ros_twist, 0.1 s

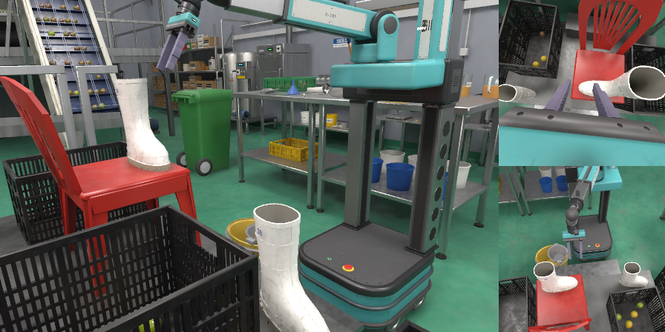R 812 -246 1117, 49 -1 -87, -2 -100 0, 56. Camera 1313 784 1107, -60 -75 -28, -77 63 -3

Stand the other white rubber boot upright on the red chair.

twist: {linear: {x: -0.029, y: 0.227, z: -0.091}, angular: {x: -0.08, y: -0.10, z: -0.05}}
gripper: {position: 0.056}
